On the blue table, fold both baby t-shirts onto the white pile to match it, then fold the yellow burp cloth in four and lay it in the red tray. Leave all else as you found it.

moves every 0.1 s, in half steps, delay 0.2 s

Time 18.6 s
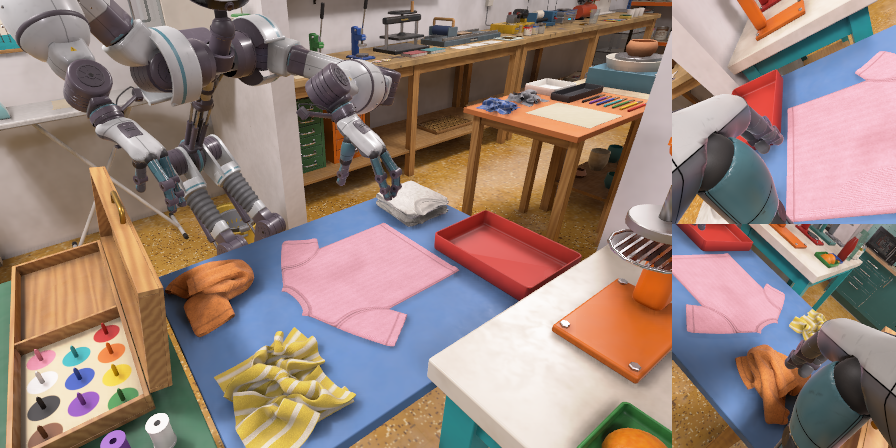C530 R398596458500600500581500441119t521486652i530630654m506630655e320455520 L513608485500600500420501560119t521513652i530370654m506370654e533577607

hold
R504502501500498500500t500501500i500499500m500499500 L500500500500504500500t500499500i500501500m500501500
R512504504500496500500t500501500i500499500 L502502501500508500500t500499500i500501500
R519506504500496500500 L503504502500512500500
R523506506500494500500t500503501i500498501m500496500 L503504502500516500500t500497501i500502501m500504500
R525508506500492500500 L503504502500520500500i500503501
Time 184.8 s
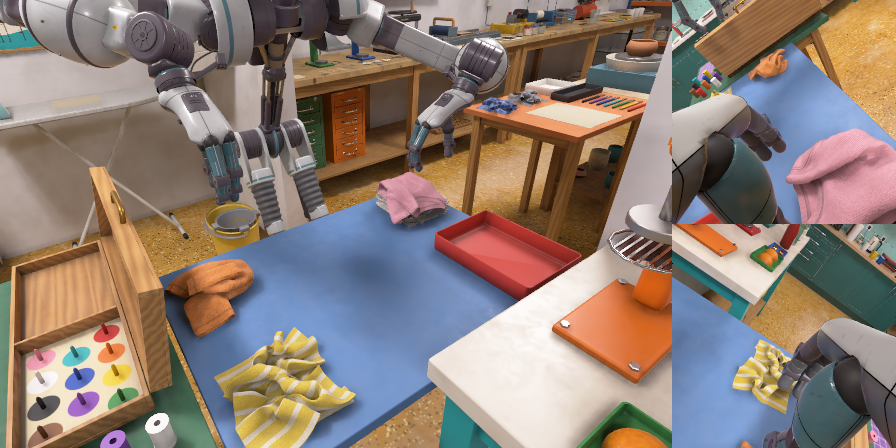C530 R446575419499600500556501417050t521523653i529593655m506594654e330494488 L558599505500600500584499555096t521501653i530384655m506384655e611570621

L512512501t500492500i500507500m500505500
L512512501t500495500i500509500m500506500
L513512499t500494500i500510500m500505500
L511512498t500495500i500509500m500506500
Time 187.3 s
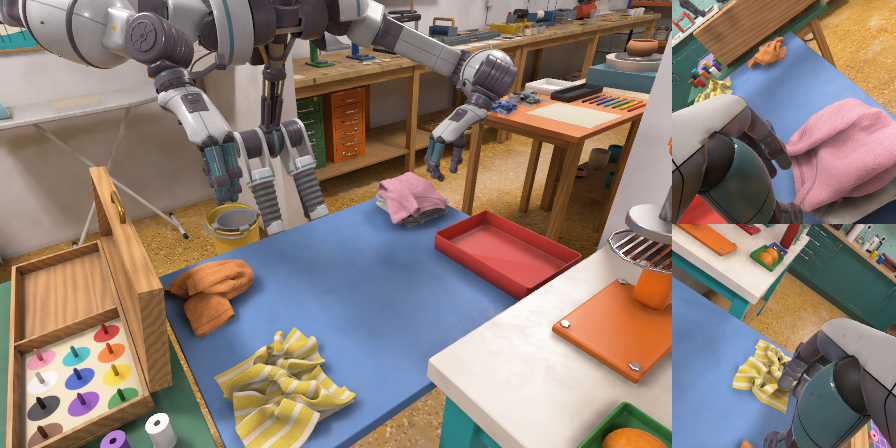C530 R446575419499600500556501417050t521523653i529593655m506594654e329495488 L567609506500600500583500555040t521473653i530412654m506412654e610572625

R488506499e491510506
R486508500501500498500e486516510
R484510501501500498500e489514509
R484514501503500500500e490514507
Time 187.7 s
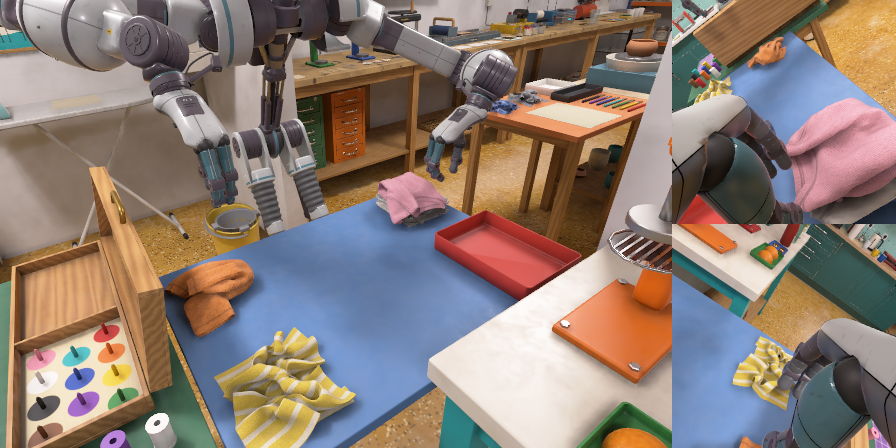C530 R444577419499600501556502417050t521523653i529593655m506594654e328497489 L567609506500600500583500555040t521473653i530412654m506412654e610572625

R484512501504500498500e486522510
R486512502e485520511
R485516504502498497500e488522511
R487520505504498498500
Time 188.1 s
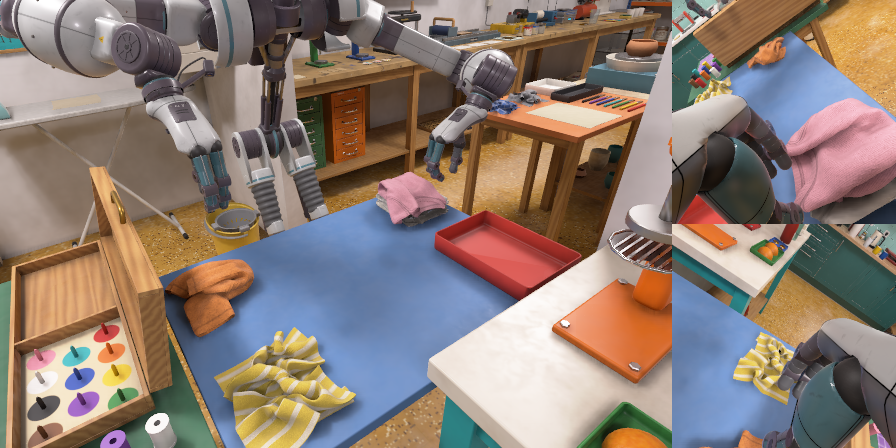C530 R440579419501600503556502417050t521523653i529593655m506594654e325501491 L567608506500600500583500555040t521473653i530412654m506412654e610572625

R488520504504498498500
R491522506505498496500e486532510
R494524508505496496500e486536510
R498524510503496495500e493538507
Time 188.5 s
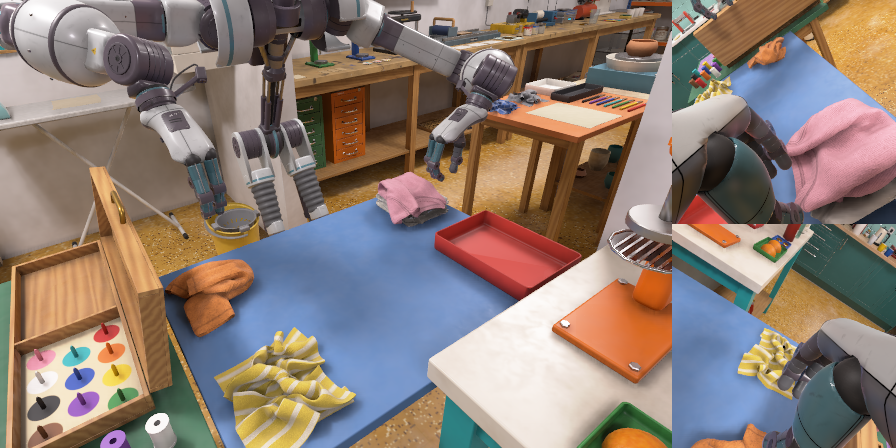C530 R438583420502600505557503418050t521523653i529593655m506594654e322506493 L567608506500600500583500555040t521473653i530412654m506412654e610572625

R500528510503494495500e494540505
R506528512505494493500e498542503
R510530514506494495500
R516530516506492495500e499550502
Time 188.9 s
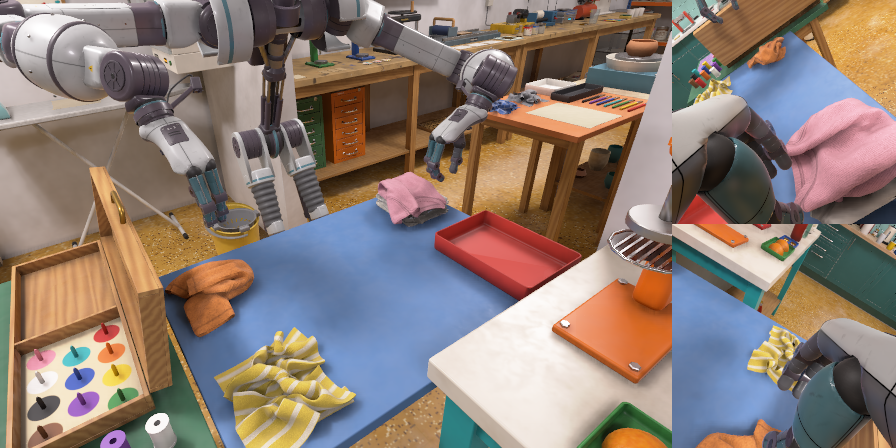C530 R438588422506599508560503420050t521523653i529593655m506594654e320514495 L567609506500600500583500555040t521473653i530412654m506412654e610572625

R522532518505490493500e503548500
R527528517505488493500e506544495 Le500504500
R532526520505488493500e511544491
R542530524506486492500e516552487
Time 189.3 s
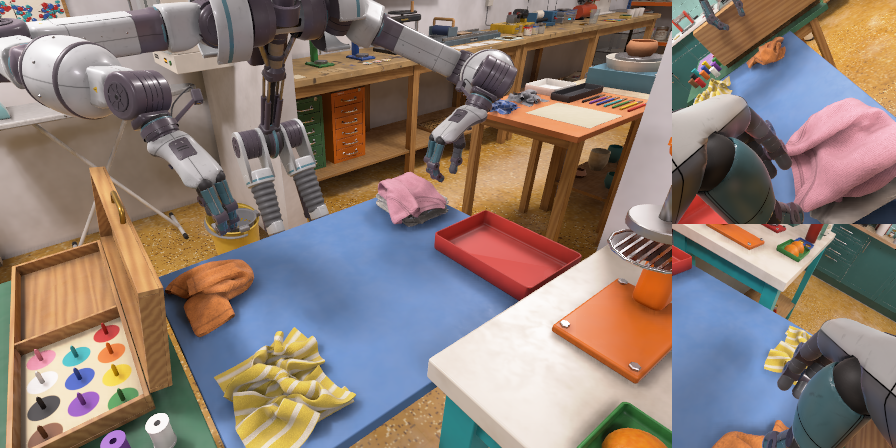C530 R441595426510599513565504424050t521523653i529593655m506594654e319525495 L567609506500600500583500555040t521473653i530412654m506412654e610573625

R546536528506484492500e518552485
R547524523503484492500e520544485
R553524525503484492500e525546481
R558518526502482494500e528540478
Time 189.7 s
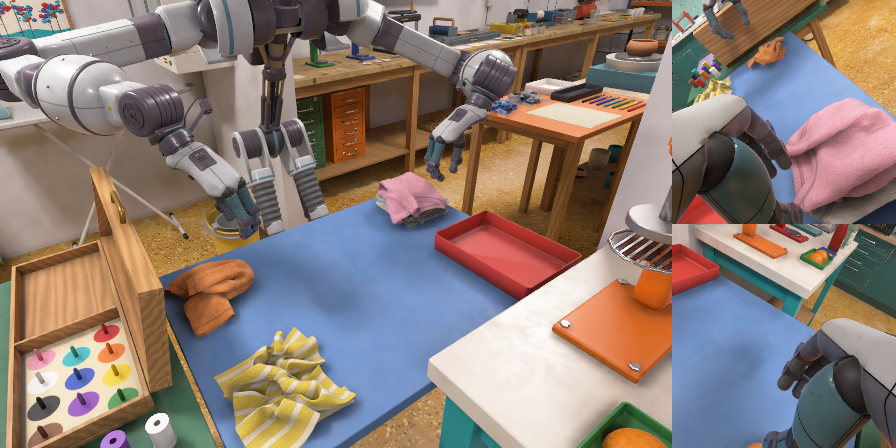C530 R450601431513598517572503431050t521523653i529593655m506594654e322534493 L567608505500600500583500555040t521473653i530412654m506412654e610572625

R561520531502480494500e533540474
R566514532500480493500e533534474
R568514536500480493500e537532472
R569510534500478493500e538526470
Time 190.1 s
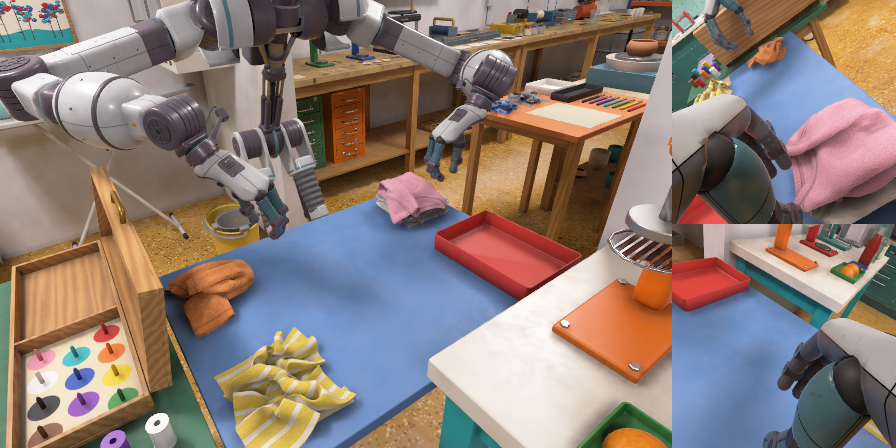C530 R462605437515597521581500442050t521523653i529593655m506594654e328544488 L567608506500600500583500555040t521473653i530412654m506412654e610572625

R568508536500478493500e544526470
R569506537499478494500e545522468
R571504538496476495500e549518466
R568500538496476495500e549512466
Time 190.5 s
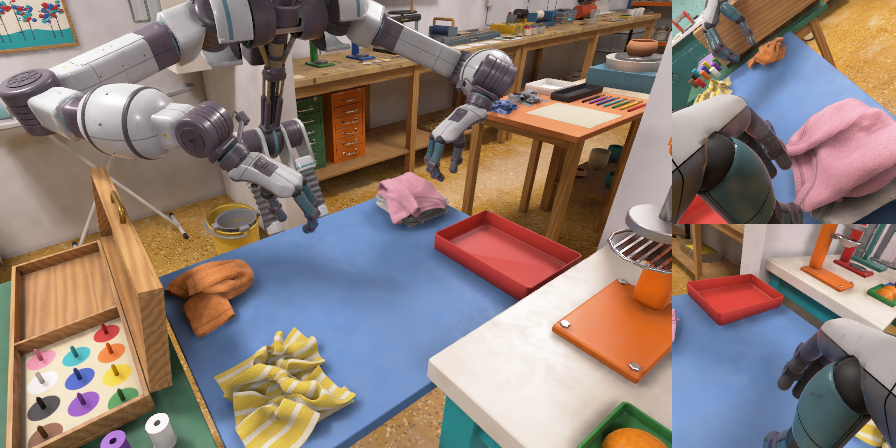C530 R477607445516596523589496455050t521523653i529593655m506594654e337550482 L567608505500600500583500555040t521473653i530412654m506412654e610572625

R566498539496476495500e549506466
R563500539496476495500e550504467
R561496538495478497500e553500466
R559496537494478498500e553494466
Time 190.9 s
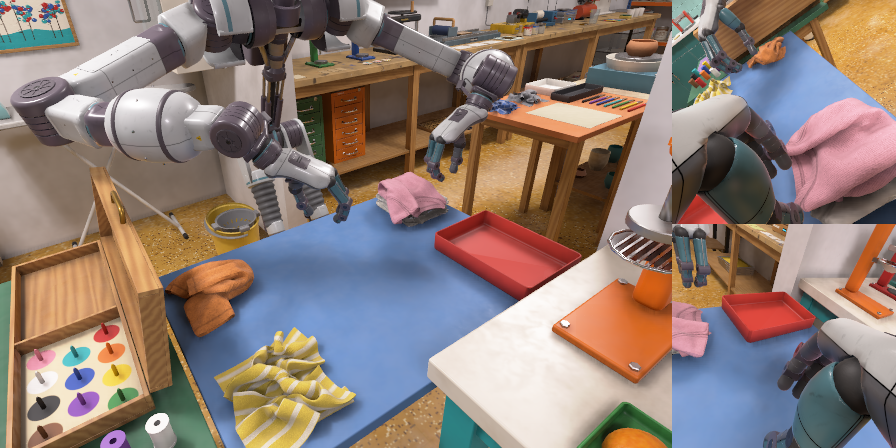C530 R492608454515596523596492472050t521523653i529593655m506594654e347553474 L567609506500600500583500555040t521473653i530412654m506412654e610573625

R555496536494476498500e552492468
R551494536494478498500e551488470
R546494535493478500500e550484471
R543494536493478500500e550482471
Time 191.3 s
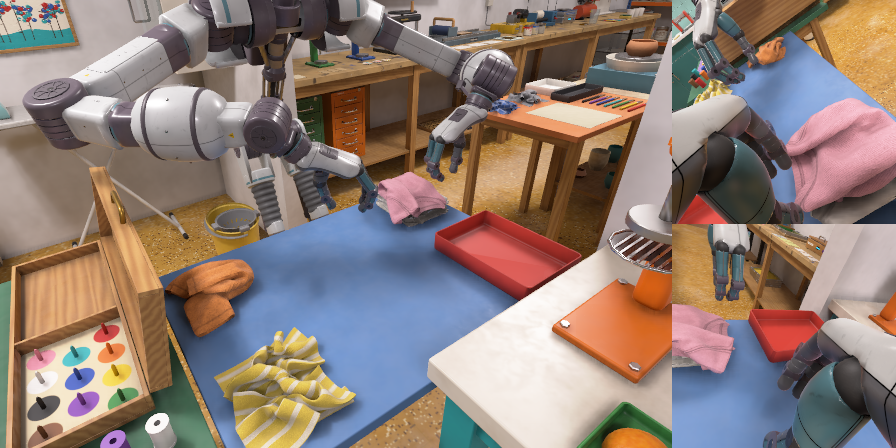C530 R503607461513597521599490488050t521523653i529593655m506594654e359552467 L567608505500600500583500555040t521473653i530412654m506412654e610572625

R540494533493480500500e548478473
R535498530492480501500e546478476
R533494526492482501500e545474478
R529496525492482501500e541474480
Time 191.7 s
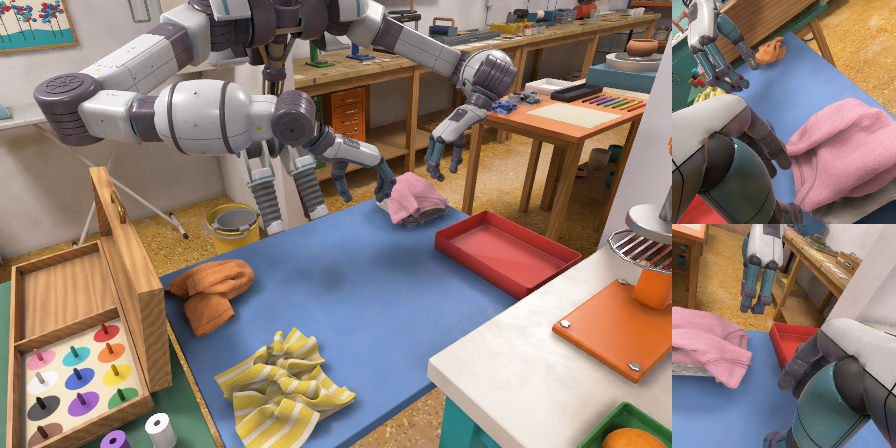C530 R514606469509598517599490506050t521523653i529593655m506594654e369548461 L567609506500600500583500555040t521473653i530412654m506412654e610573625

R524498522492484501500e540474482
R523496519492484501500e536472484
R520498517493486503500e535474485
R517496514493486503500e532474486
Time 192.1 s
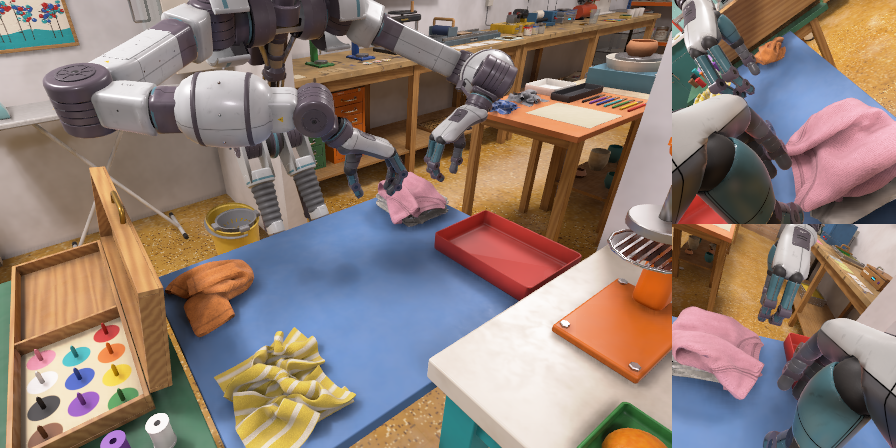C530 R520605474506599512598492520050t521523653i529593655m506594654e378543457 L567609505500600500583500555040t521473653i530412654m506412654e610572625

R512498514493488503500e528476488
R514498512493488503500e527476490
R510498510493490503500e525478493
R509498509494492501500e522480493
